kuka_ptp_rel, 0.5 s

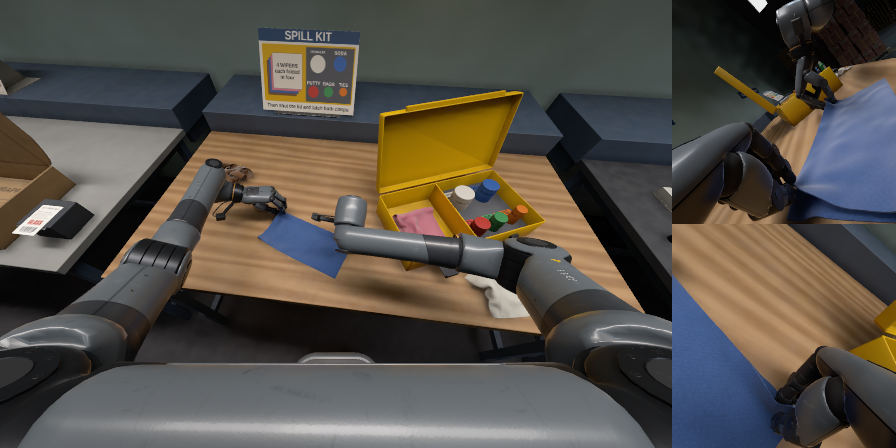R joints 44 35 -74 103 30 -82 94, 500 -33 23, -27 7 -96, 92 -26 -28, 0, tips 16 37 123, 24 54 126, 6 54 124, -13 41 61. L joints 40 27 -9 42 96 -83 -96, 617 200 31, 6 -47 -88, -11 87 -47, 0, tips 17 -41 123, 24 -57 125, 6 -55 124, -13 -41 61. Torso joints 716. Base. Head 0 55. Camera 122 0 660, 57 0 -82, 0 -100 0

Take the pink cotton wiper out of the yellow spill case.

R: PTP_REL {A1 0.17, A2 0.13, A3 0.25, A4 -0.17, A5 0.31, A6 0.09, A7 -0.35}
R: GRIP(27.7)
R: SET_thumb({thumb_x -0.2, thumb_y -4.5, thumb_z 1.2})
R: SET_index({index_x 1.0, index_y 4.9, index_z 0.4})
R: SET_middle({middle_x 0.0, middle_y 4.3, middle_z 0.6})
R: SET_ring({ring_x 0.2, ring_y -0.4, ring_z 1.7})
L: PTP_REL {A1 1.32, A2 0.43, A3 0.27, A4 -1.74, A5 0.08, A6 -0.84, A7 -0.43}
L: GRIP(27.6)
L: SET_thumb({thumb_x -0.2, thumb_y 5.8, thumb_z 0.1})
L: SET_index({index_x 0.9, index_y -5.1, index_z 0.3})
L: SET_middle({middle_x 0.0, middle_y -3.1, middle_z -0.5})
L: SET_ring({ring_x 0.2, ring_y -1.3, ring_z 3.4})
